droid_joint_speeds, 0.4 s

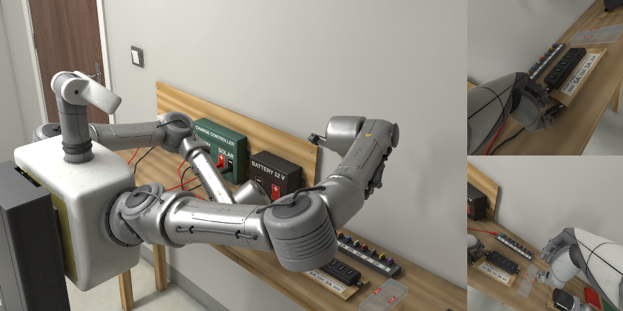R joints 117 106 -105 103 -82 61 -160, 545 -448 1199, 0 0 -100, 100 0 0, 25, tips 15 30 134, 26 71 135, 7 71 135, -11 44 71. L joints 85 12 -97 97 37 -63 98, 571 -221 890, 1 -6 -100, -91 42 -4, 25, tips 15 -30 134, 26 -71 135, 6 -72 135, -11 -44 71. Torso joints 728. Base. Camera -428 -1021 1859, 62 64 -45, 72 -69 1

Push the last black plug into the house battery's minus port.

[0.00, 0.00, 0.00, 0.00, 0.00, 0.00, 0.00, 0.76, 0.000, 0.000, 0.000, 0.000, 0.000, 0.000, 0.000, 0.000, 0.000, 0.000, 0.000, 0.000, -0.01, -0.06, -0.05, -0.06, -0.03, 0.03, 0.05, 0.83, 0.003, -0.010, 0.000, 0.000, 0.013, 0.000, 0.000, 0.011, -0.001, 0.000, 0.000, 0.000, -0.001, 0.000, 0.000, 0.000]
